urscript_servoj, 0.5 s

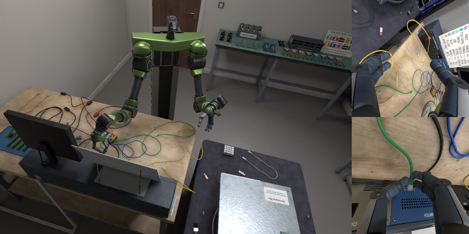R joints 30 36 91 -23 -96 -115, 627 -550 938, 34 8 -94, 9 99 12, 6, tips 0 -11 144, 12 12 146, -12 12 147. L joints 10 25 120 69 -80 123, 644 135 1099, 61 -47 -64, 11 -74 66, 84, tips 0 51 145, 12 -50 147, -12 -50 147. Torso joints 523. Base. Camera 1496 -327 2107, -68 21 -70, 21 97 8
servoj([0.5271, 0.6252, 1.5846, -0.4097, -1.6677, -2.0145]) # right
rq_move(243) # right
set_thumb([0.000, -0.011, 0.144]) # right
set_index([0.012, 0.012, 0.146]) # right
set_middle([-0.012, 0.012, 0.147]) # right
servoj([0.1727, 0.4283, 2.0869, 1.2045, -1.3903, 2.1412]) # left
rq_move(86) # left
set_thumb([0.000, 0.051, 0.145]) # left
set_index([0.012, -0.050, 0.147]) # left
set_middle([-0.012, -0.050, 0.147]) # left
set_torso([0.523])
set_base([0.000, 0.000, 0.0000])

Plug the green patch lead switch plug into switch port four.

servoj([0.5288, 0.5818, 1.4775, -0.4086, -1.5280, -1.9509]) # right
rq_move(255) # right
set_thumb([0.000, 0.001, 0.139]) # right
set_index([0.012, 0.003, 0.142]) # right
set_middle([-0.012, -0.001, 0.142]) # right
rq_move(85) # left
